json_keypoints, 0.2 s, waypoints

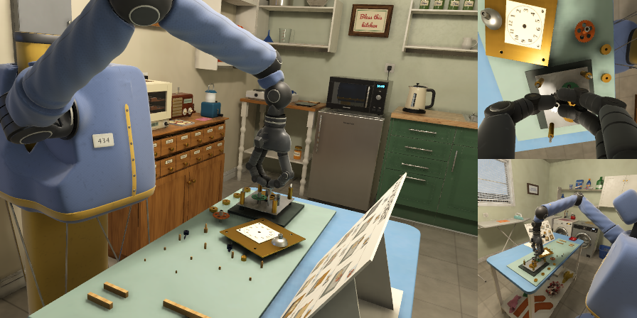R 631 162 106, 0 0 -100, -99 11 0, 2, tips 0 -14 159, 15 9 159, -15 12 160. Base. Camera 1141 -782 472, -53 81 -26, 82 57 8
{"arm": {"points": [631.6, 162.7, 226.0, 642.2, 161.3, 106.0, 620.7, 163.7, 106.1], "thumb": [0.0, -13.9, 159.0], "index": [15.2, 8.8, 159.3], "middle": [-15.2, 11.6, 160.4]}, "base": [0.0, 0.0, 0.000]}

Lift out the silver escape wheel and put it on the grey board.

{"arm": {"points": [633.8, 144.5, 231.0, 643.7, 142.9, 111.0, 623.3, 145.2, 111.0], "thumb": [0.0, -11.9, 157.9], "index": [15.2, 9.0, 159.2], "middle": [-15.2, 7.7, 158.8]}, "base": [-0.1, 0.1, 0.000]}
